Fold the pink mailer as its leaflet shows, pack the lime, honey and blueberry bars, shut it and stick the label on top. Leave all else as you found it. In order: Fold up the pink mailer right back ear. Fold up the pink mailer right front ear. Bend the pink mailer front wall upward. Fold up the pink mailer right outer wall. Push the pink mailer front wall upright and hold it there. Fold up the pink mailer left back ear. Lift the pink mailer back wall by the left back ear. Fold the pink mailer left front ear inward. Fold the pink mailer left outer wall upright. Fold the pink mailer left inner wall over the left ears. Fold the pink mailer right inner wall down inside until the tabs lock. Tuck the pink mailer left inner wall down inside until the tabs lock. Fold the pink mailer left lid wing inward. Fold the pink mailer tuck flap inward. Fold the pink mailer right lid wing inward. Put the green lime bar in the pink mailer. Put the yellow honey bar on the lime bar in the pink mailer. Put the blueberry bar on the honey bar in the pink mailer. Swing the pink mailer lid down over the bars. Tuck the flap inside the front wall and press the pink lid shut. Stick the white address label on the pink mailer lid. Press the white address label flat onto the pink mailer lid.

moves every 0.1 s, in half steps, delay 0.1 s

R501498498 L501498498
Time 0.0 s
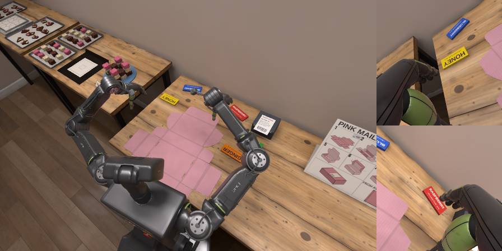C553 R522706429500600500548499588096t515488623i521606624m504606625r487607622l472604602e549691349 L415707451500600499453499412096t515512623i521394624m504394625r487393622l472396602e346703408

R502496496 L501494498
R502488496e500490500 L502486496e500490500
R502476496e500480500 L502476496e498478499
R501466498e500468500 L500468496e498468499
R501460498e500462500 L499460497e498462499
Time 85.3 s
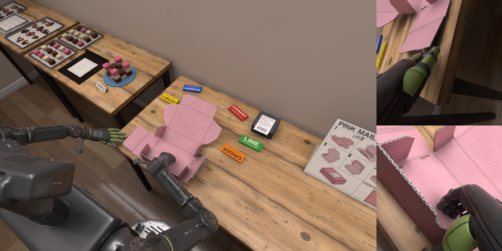C553 R450755376495600496523505597067t515502624i520585624m503584623r487582621l472584609e497712296 L363758417493598521401497483031t556396574i532354593m505346601r483355597l460377585e298664367

L516472494i505499497
L517474493i504499497
L520476492i498499498
L520478492i496498498
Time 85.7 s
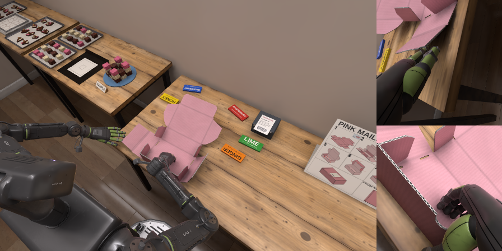C553 R450755376495600496523505597067t515502624i520585624m503584623r487582621l472584609e497712297 L365752416493598520401497484031t556396574i537353592m505346601r483355597l460377585e298658368

L519482493i495498498
L512488497i499499498
L507494499i498499498
Li498500498
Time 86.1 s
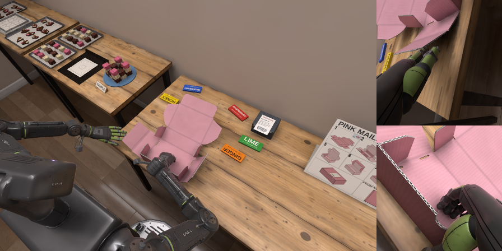C553 R450755376495600496523505597067t515502624i520585624m503584623r487582621l472584609e497712297 L368748414493598521401496484031t556396574i532353593m505346601r483355597l460377585e298655368

Li497499498
Li496501501
L504502502i496501501
L505516489495496496500i497501502
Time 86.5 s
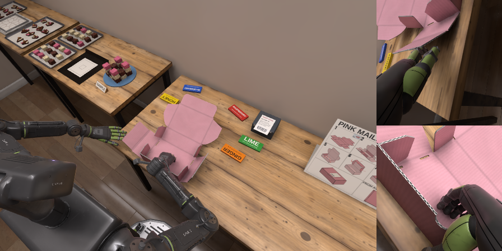C553 R450755376495600496523505597067t515502624i520585624m503584623r487582621l472584609e497712297 L368748414493598520401496484031t556396574i529354592m505346601r483355597l460377585e298655368

L509536473492490489500
L511548463489486486500i500500501
L510548460486486487500
L519530460487486489500i501500500
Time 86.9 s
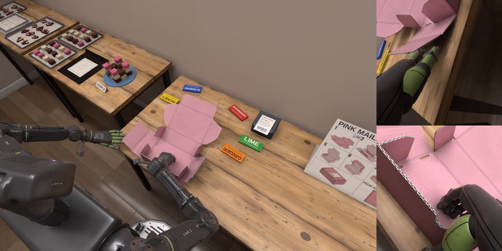C553 R450755376495600496523505597067t515502624i520585624m503584623r487582621l472584609e497712297 L369753409498599516402501479030t556396574i525355595m505346601r483355597l460377585e298659367

L530512461487486494500i501501501
L536500462487486496500
L539496465487484496500i501501502m499500500
L558488477492490498500
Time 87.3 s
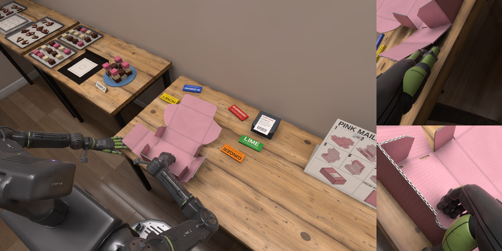C553 R450755376495600496523505597067t515502624i520585624m503584623r487582621l472584609e497712297 L375759399504600505406505468029t556396574i526356596m505347602r483355597l460377585e297664366

L579480492496500503500
L587472504500514500500
L581472508501528494500
L570484507502536492500m501500500
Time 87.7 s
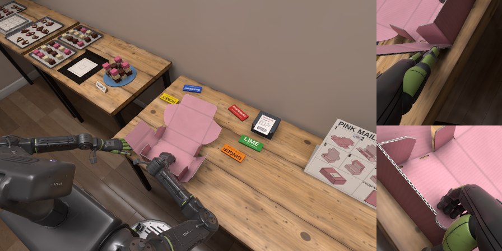C553 R450755376496600496523505597068t515502624i520586624m503584623r487582621l472584609e497712297 L389755395504600502406504467028t556396574i526358599m504347602r483355597l460377585e300678364

L565496503502534492500i502499498
L549502499501522494500i502496495
L532504489i505491491
L497504496i507490490
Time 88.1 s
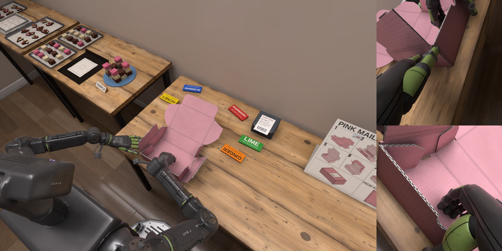C553 R450755376496600496523505597067t515502624i519586624m503583623r487582621l472584609e497712297 L400753397511599502401511487023t556396574i519365605m500350606r483355597l460377585e306687367

Rm501503502 L463502511499506502500i509490489m505496496
L437514521i509492490
L422534520i509495493m500500499
L413520520i508497495m499501501
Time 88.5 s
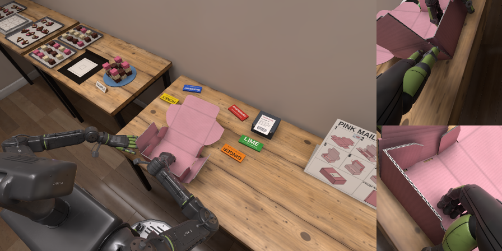C553 R450755376495600496523505597068t516502625i521588624m504583623r487582621l472584609e497712297 L394755399511599501401511489030t556396574i525355595m505345601r483355597l460377585e303682367

L410486521i503500501
L421464535498504504500i497503505
L435452555499508506500i495504506
L456436559499510506500
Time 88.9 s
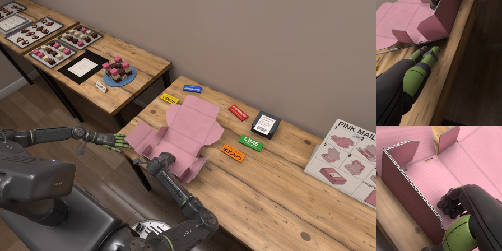C553 R449755376496600496523505597068t516502625i520588624m504583623r487582621l472584609e497712297 L375754404510600501401510490031t556396574i531353593m504346602r483355597l460377585e298667366

L472420549498510508500
L491406533499510511500
L507404517500508509500e512418512
L515412510498506508500e514430511
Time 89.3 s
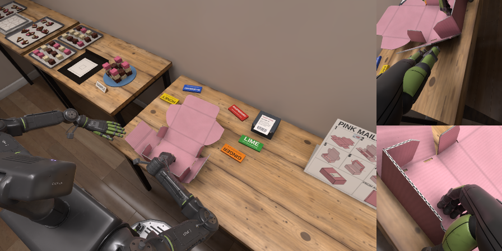C553 R449755376496600496523505597068t516502625i520588624m504583623r487582621l472584609e497712297 L368737415504600501400504497029t556396574i527357597m504346602r483355597l460377585e299654369

L515432505497506505500
L511460505498504504500
L505486503
L502500501
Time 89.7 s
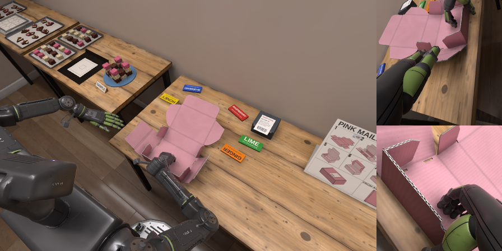C553 R450755376496600496523505597068t516502625i520588624m504583623r487582621l472584609e497712297 L370723416501600500400501502029t556396574i527356597m504346602r483355597l460377585e301643370

hold
L504500502
Le496514498
Le490530493
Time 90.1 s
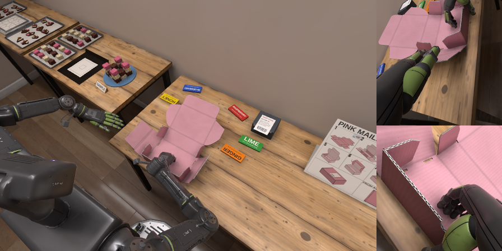C553 R449755376496600496523505597068t516502625i520588624m504583623r487582621l472584609e497712297 L370722416500600500400500502029t556396574i527356597m504346602r483355597l460377585e301643370

Le486540489
Le489530490
Le494524495
hold
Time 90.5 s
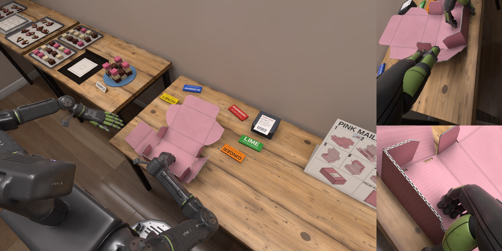C553 R449755376496600496523505597068t516502625i520588624m504583623r487582621l472584609e497712297 L370722416500600500400500502029t556396574i527356597m504346602r483355597l460377585e299649368

Le496512498
hold
hold
Re493504501 Le499508497
